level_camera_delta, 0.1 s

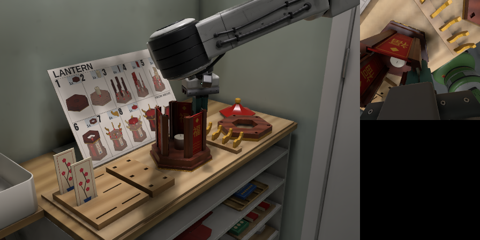R 55 399 999, 0 100 0, 95 1 32, 6. Base. Camera 527, 0 38 93, 100 1 0

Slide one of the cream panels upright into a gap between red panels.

R500500500500500500510 B500500500
